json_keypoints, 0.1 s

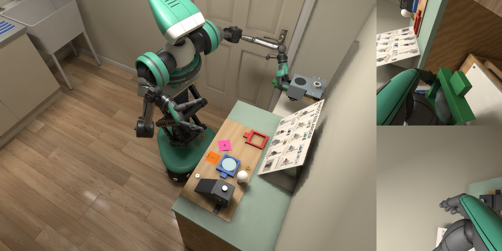R 474 -302 1317, 75 65 16, 64 -63 -43, 96, tips 15 -12 123, 21 106 124, 4 106 125, -13 107 122, -28 104 102. L 459 537 874, 51 14 -85, -27 96 0, 92, tips 14 7 125, 24 -101 125, 7 -99 126, -10 -43 56, -22 -41 51. Base. Camera 886 -734 2064, -44 39 -81, 71 71 -4
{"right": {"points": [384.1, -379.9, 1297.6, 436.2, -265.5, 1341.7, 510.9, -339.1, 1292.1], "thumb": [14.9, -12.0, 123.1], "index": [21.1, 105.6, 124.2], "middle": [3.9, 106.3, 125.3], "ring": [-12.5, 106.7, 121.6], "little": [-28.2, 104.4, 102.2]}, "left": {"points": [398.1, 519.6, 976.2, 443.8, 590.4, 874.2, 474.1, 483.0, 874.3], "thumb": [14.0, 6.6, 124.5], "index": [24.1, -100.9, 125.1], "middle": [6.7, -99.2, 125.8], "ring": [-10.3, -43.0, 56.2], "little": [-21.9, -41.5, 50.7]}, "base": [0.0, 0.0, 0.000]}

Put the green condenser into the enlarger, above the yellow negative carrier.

{"right": {"points": [384.0, -380.4, 1297.5, 436.0, -265.9, 1341.7, 510.7, -339.5, 1292.1]}, "left": {"points": [405.8, 521.3, 977.8, 453.6, 584.9, 875.8, 479.9, 492.2, 875.9], "thumb": [14.3, -30.4, 126.6], "index": [22.8, -82.4, 128.4], "middle": [5.9, -79.3, 125.4], "ring": [-10.5, -43.3, 56.1], "little": [-21.5, -41.5, 50.6]}, "base": [0.2, 0.0, 0.000]}
